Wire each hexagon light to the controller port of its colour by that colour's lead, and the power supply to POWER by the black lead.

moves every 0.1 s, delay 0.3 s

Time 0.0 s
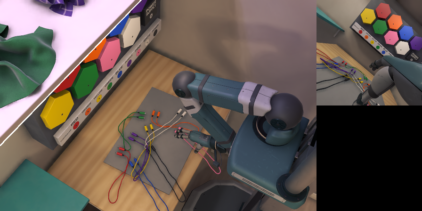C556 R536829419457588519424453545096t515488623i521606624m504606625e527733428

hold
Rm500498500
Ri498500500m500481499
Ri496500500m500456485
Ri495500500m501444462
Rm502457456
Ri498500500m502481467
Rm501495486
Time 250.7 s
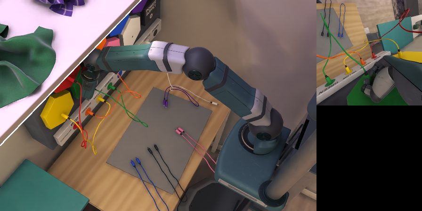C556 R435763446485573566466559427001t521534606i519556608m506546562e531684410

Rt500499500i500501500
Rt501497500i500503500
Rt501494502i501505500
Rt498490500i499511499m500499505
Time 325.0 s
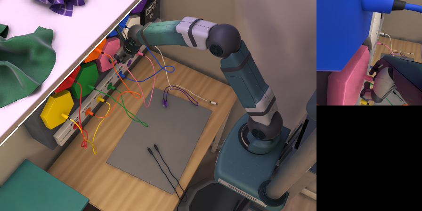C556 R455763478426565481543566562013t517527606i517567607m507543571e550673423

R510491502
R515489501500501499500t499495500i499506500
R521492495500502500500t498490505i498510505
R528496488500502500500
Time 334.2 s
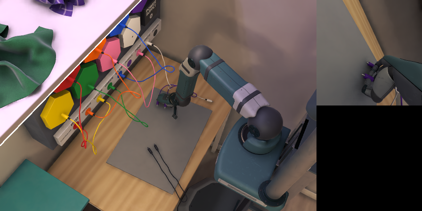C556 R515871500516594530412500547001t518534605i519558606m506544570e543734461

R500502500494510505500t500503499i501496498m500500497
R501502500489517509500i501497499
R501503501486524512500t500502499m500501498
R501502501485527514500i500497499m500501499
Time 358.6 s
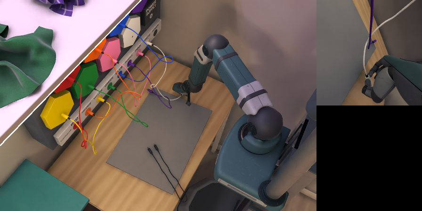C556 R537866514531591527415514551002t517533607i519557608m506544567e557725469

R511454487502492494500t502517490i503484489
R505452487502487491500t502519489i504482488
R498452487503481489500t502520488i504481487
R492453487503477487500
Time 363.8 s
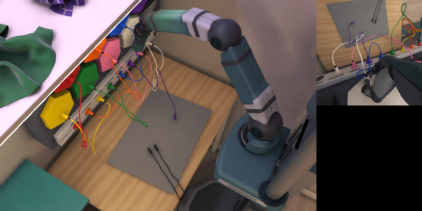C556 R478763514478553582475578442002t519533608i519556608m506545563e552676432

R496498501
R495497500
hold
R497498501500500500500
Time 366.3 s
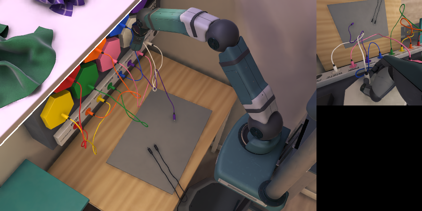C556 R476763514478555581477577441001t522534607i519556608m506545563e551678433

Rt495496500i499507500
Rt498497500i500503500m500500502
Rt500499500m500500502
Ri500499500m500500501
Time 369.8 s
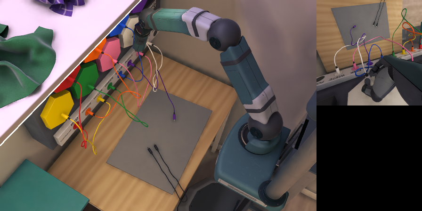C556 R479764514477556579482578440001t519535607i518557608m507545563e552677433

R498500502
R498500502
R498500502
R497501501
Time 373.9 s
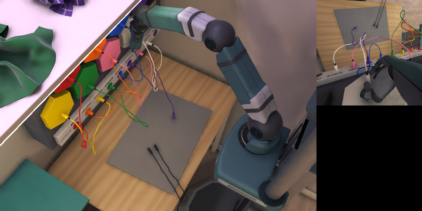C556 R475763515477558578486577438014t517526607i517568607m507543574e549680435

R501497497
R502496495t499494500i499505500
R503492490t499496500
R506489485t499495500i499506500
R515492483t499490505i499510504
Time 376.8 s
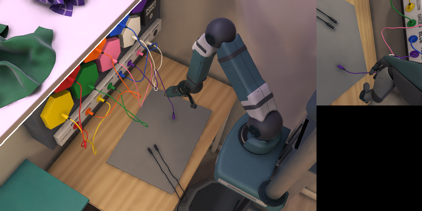C556 R527826482527586543404523515016t517524607i517567608m507543574e552686445

R501547499495518513500t500500501i499504502m500500501
R501541499497510508500
R500532499
R500517500
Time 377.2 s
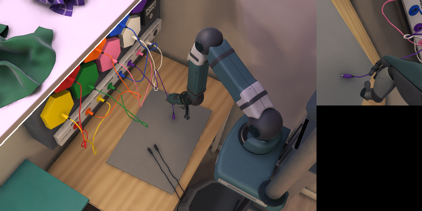C556 R527847482519595526412505548010t517528605i518563606m506543573e546706455

R500506500500500500500
hold
hold
R496506497500499500500
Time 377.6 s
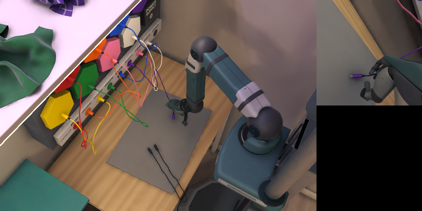C556 R527861481515597522417500556012t517528606i517567608m506543574e544721459

R492514494500497500500
R493517495
R497516498
R499512500
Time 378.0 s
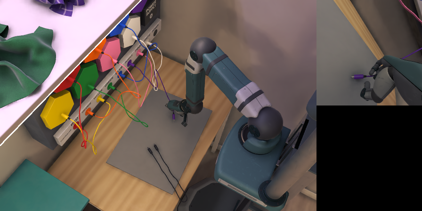C556 R526863481514597521416500555012t517528606i517567608m506543574e543722459

R500509500
R500505499
hold
hold
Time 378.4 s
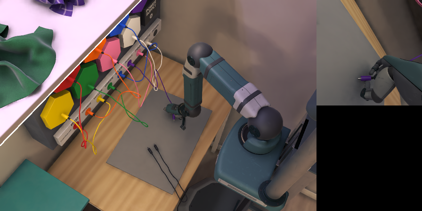C556 R525869480514597522415500553012t517528606i517567608m506543574e541729459

hold
hold
R500500500
R500501500t501505500i501495500
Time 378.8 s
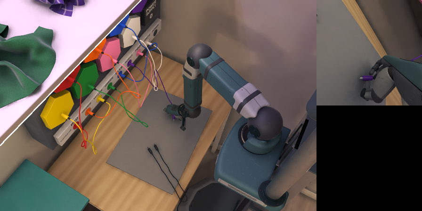C556 R525870480514597522415500553012t517528606i517567608m506543574e541730459

hold
Ri501495500
Ri500495500
Ri500495500
Rt500501500i501495500
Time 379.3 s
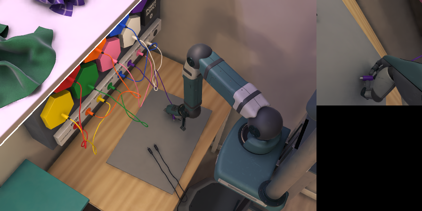C556 R525870480514597522415500553007t517531606i518564608m506543574e541730459

Rt500499500i500498499
Rt501503498i501497497m500500498
Rt501506497i501494496m500500497
Rt501507496i501494496m500500497
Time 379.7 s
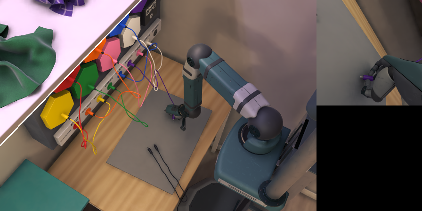C556 R525870480514597522415500553004t518532606i518560609m506543574e541730459

Rt500508496i501493497m500500497
Rt500508497m500500497
Ri501493498m500500497
Ri501492497m500500497
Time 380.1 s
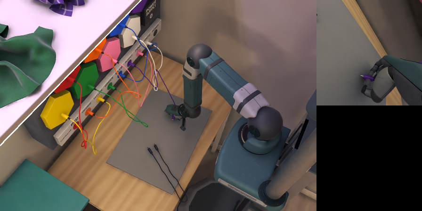C556 R525870480514597522415500553002t518533606i519557607m506543572e541730459

Rm500500497
R500499500t501510495i502490495m500500497
R500494500t501516491i503485491
R500487500t502519489i504483490m500501498
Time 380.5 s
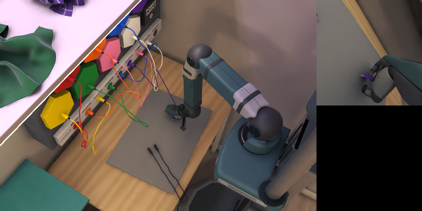C556 R525870480514597522415500553001t518534606i518557607m507543568e541730459

R500475500t502520488i504483489m500501498
R500464500
R501456501498503501500i504483489m500501499
R502452503496507503500
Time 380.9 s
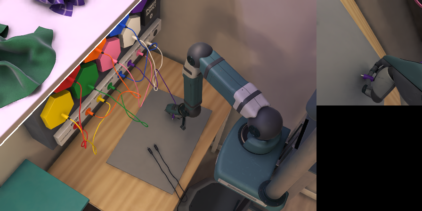C556 R525867480514597522415500553000t518535606i519556607m507544565e541727459

R504450506493514506500
R506450508491520509500
R507450510489523510500
R507450510489524510500
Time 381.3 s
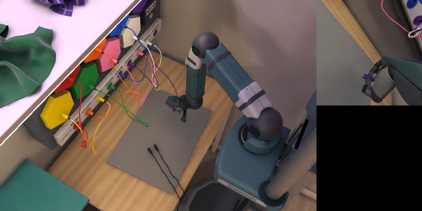C556 R525850480513597519418500558000t518535606i519556607m507545563e545709456

R507450510489524510500
R507451510489524510500
R507451510489524510500
R507451511490524510500
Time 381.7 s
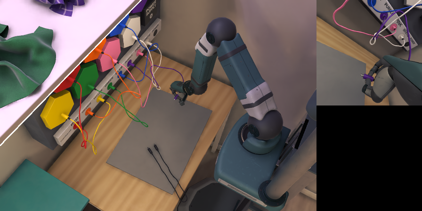C556 R527828483502600501441500581001t518535606i519556607m507545563e555688449

R507451510490524510500
R507451509491524510500
R506451509491524510500
R506451510491524510500
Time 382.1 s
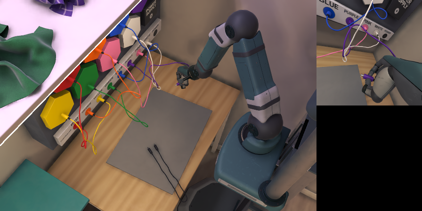C556 R529807487484598488472508596000t518535606i519556607m507545563e567672438

R506450510491524510500
R506451509491524510500
R506451509491524509500
R506451509492524509500
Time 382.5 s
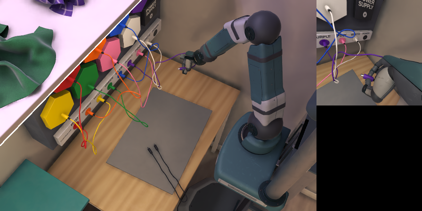C556 R531785490464592484506520598000t518535606i519556607m507545563e577662424

R506450510492523509500
R505450510492523509500
R499453512493522509500
R491456516493519508500
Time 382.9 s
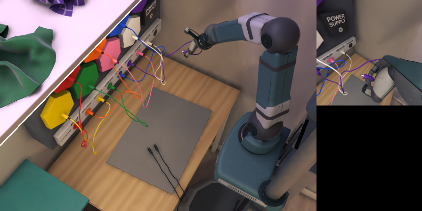C556 R533763494446583489536535587000t518535606i519556607m507545563e585656411

R478464522494512506500
R465474527496506504500
R457485529498500502500
R454492529499497501500
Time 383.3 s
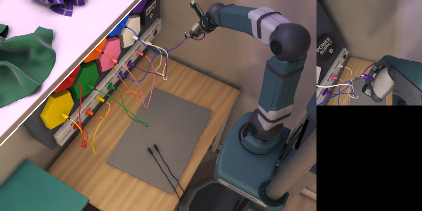C556 R532742500433575500555549567000t518535606i519556607m507545563e588655405

R453495527500495501500
R453496527501495501500
R453496526501495501500
R454497526501496501500
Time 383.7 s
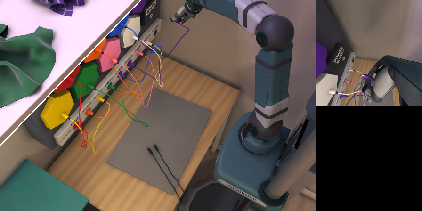C556 R515734512431572499556554563000t518535606i519556607m507545563e580659418

R462498521501497501500
R472498515500498500500
R485498508
hold
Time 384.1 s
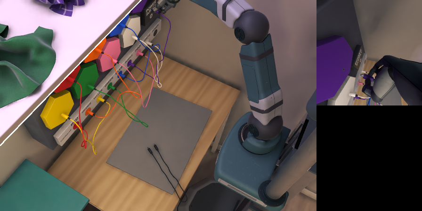C556 R495733523431572494551554567000t518535606i519556607m507545563e568668432

R500499500501500501500
R500499499
hold
hold
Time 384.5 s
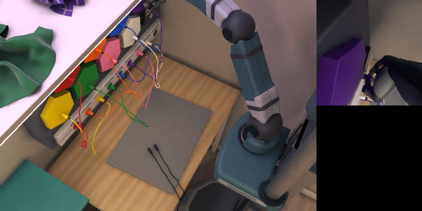C556 R488732527431572492550554567000t518535606i519556607m507545563e563673437

R499500501499503501500
R498499502497506502500
R498499502497505501500
R498500502
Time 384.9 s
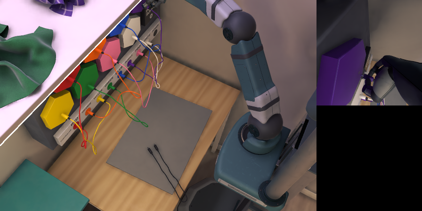C556 R488732527431572493550554568000t518535606i519556607m507545563e563673437

R498500501t502519489i504482489
R498500501
R497499501
R496499501
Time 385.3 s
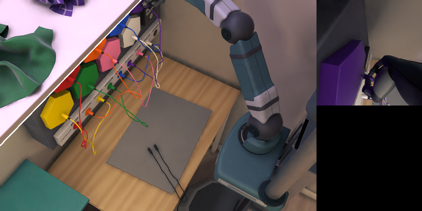C556 R487732528430571495553557563000t518535606i519556607m507545563e562674438

R497501502
R498501503
hold
R498500502
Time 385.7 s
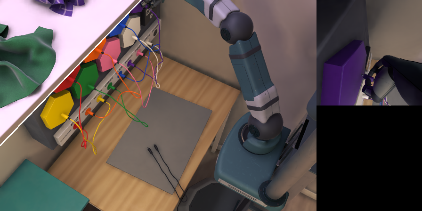C556 R486732528429571495553557563000t518535606i519556608m507545563e561675438

R498498502
R498497503
R498496504
R498496504
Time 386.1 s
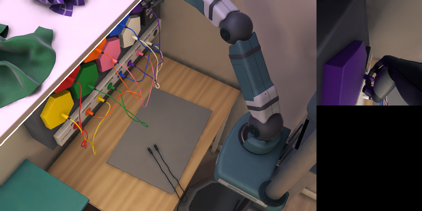C556 R486732529429571495553557563000t517535606i519556608m507545563e561675439

R499498503
hold
Ri504481487
hold
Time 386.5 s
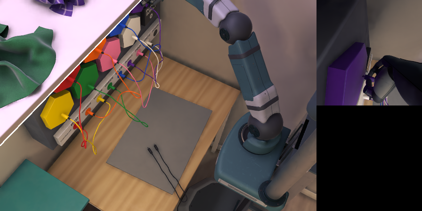C556 R486731529430571495553557563000t515536606i519556608m507545563e561676439

hold
hold
hold
hold
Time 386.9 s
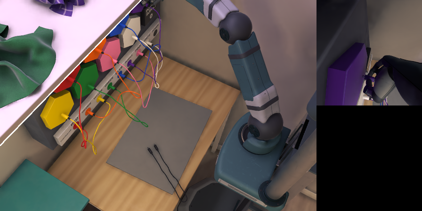C556 R486730529430571495553557563000t515536606i519556608m507545563e561676439

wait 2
Rt507518489
hold
R498498502501501501500
R497498503501502502500
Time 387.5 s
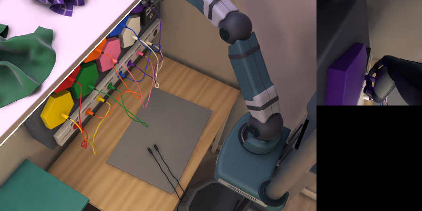C556 R486730530430571495553557563000t515536606i519556608m507545563e561676439

R496499504501502502500
R495499505
R493499506
R492500506
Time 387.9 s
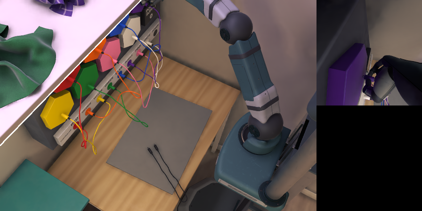C556 R485730530428570497553557562000t516535606i519556608m507545563e561675439

R493500505t504519489
hold
hold
hold
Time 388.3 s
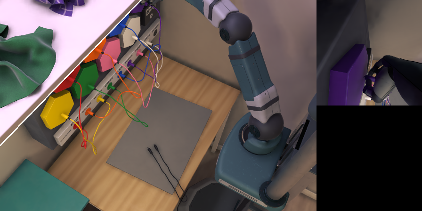C556 R485730530428569497553558562000t516535606i519556608m507545563e561676439

R493500504
R492500505501498500500
R492500505502498500500
R491501505
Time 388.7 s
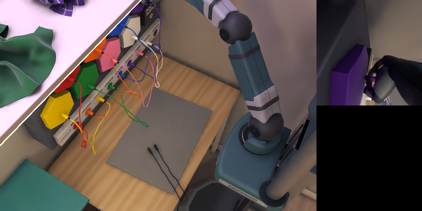C556 R485730530428569497553558562000t514536605i519556608m507545563e560676440

R493501504501499500500
hold
hold
R497500501
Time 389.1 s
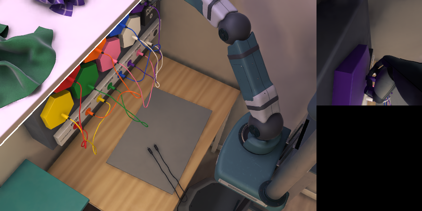C556 R484730531428569497552557563000t513536605i519556608m507545563e560677440

R499500500t505514492i503485491
Rt501505498i501494498
Rt499499500i500501500
Rt500497501i500503500
R498500500t500495501i500504500
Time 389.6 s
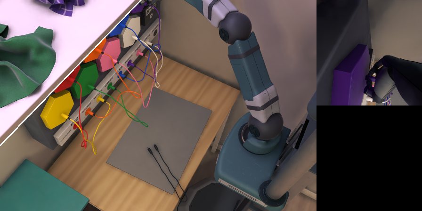C556 R484730531428569497552557564000t514536605i519556608m507545563e561676439

Rt502490501i499510499m500499505
Rt503493501i498510499m500500506
Rt503497500i499506500m500497506
Ri499500500m500499508
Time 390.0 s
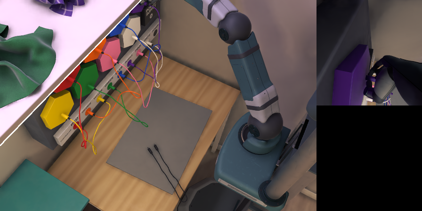C556 R483730531428569497552557564005t513533606i519560608m507545563e560676439

Rt501501499i500498500m499501507
R499501500t501499500i500501500m499502508
R501500501m499501507
R503498501t500495500i499505500m500501507
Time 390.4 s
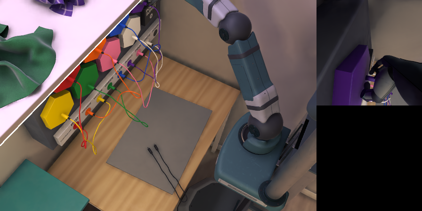C556 R484729531428569497552557564014t516526607i517568608m507543569e561676439

R509496498500500499500
R516494494t499494500i499505500
R524495489500502500500t498489505i498510504m500500499
R530498484500504501500m500500497
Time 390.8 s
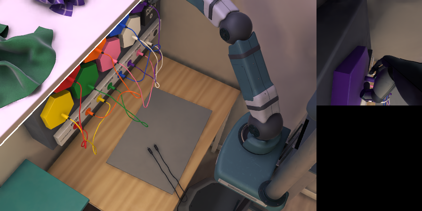C556 R485729531428569498552556564016t517525607i517570608m506544576e561675439

R540500476499505501500i499506503m500499496
R551500470499506500500
R558499466500506500500
R560500465500505499500
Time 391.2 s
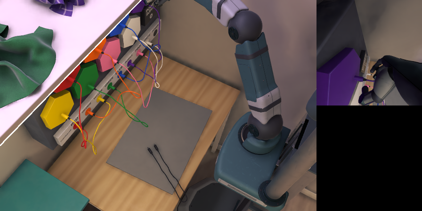C556 R494727527428569500554556563032t515515610i515579611m506544577e568669433

R557506463500503498500
R551513463501499496500
R536524464503491494500
R520534466505482492500
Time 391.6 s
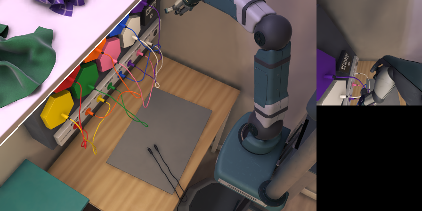C556 R517727513428569506558556558035t515512611i515581612m506544575e582658415

R505540471507476490500
R495542474507473489500
R490543475507472489500
R489543475508472490500t500498503i500505507
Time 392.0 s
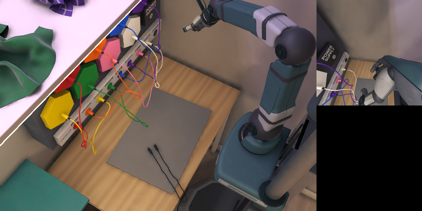C556 R532735499431572504557551565035t515512611i515581612m506544575e591654400

R489543475508472490500t501494511i500506513
R489542475509472490500t500493512
R489542474509472490500t500494509i500504506
R489543474509471490500t502497504
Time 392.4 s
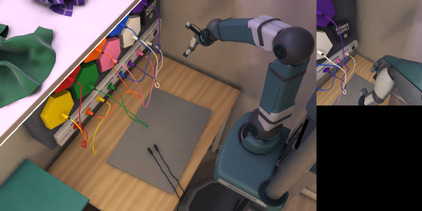C556 R531756485448584486528533590036t515512612i515582613m506544575e589655402

R488543474510471490500t501499501
R487542474510471491500
R488542473510471490500t499500500
R488543473511470490500
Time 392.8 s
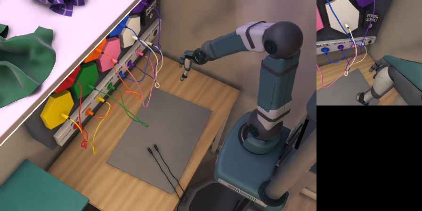C556 R528772476466592480496520598047t515504624i515589625m506544575e583656409

R487543473512470491500
R487542473512470491500
R488542473512469491500
R488543472512469492500
